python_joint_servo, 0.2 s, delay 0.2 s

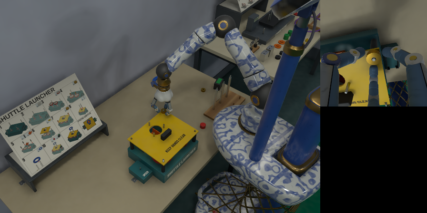R joints 7 49 50 107 -50 49 -169, 448 228 900, 0 0 -100, -52 -85 0, 37, tips 0 -26 147, 23 13 147, -22 13 147. Torso joints 586. Base. Camera -418 936 2022, 56 -44 -70, -62 -78 0
arm.servo_j([0.117, 0.861, 0.869, 1.871, -0.879, 0.851, -2.950])
arm.gripper.move(0.037)
arm.move_thumb(0.000, -0.026, 0.147)
arm.move_index(0.023, 0.013, 0.147)
arm.move_middle(-0.022, 0.013, 0.147)
torso.move(0.586)
base.move(0.000, 0.000, 0.000)

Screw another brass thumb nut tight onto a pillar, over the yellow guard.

arm.servo_j([0.113, 0.859, 0.863, 1.870, -0.874, 0.849, -2.933])
arm.gripper.move(0.027)
arm.move_thumb(0.000, -0.020, 0.147)
arm.move_index(0.018, 0.010, 0.147)
arm.move_middle(-0.017, 0.010, 0.147)
